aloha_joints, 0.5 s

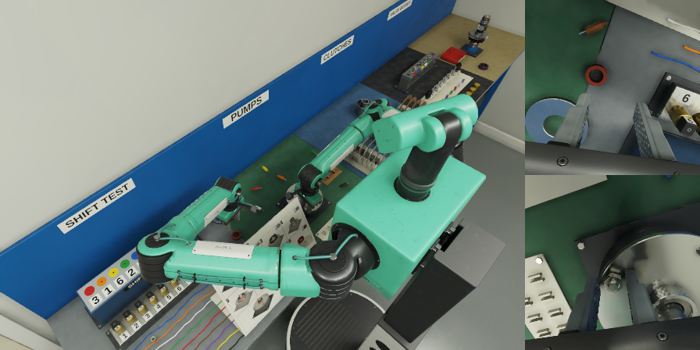R joints 65 33 -103 115 -122 76 3, 413 -98 76, 0 0 -100, 100 -9 0, 27. L joints 88 42 -114 108 -100 67 -99, 527 200 160, 0 1 -100, -22 98 1, 45. Torso joints 838. Base. Camera -68 572 1273, 47 -42 -77, -69 -73 -2
[1.535, 0.739, -1.983, 1.888, -1.750, 1.171, -1.730, 0.41, 1.129, 0.582, -1.801, 2.005, -2.127, 1.325, 0.055, 0.25, 0.838, 0.000, 0.000, 0.000]

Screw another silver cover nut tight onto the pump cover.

[1.536, 0.739, -1.983, 1.889, -1.749, 1.172, -1.730, 0.41, 1.024, 0.598, -1.679, 2.004, -2.169, 1.402, 0.657, 0.00, 0.837, 0.000, 0.000, 0.000]
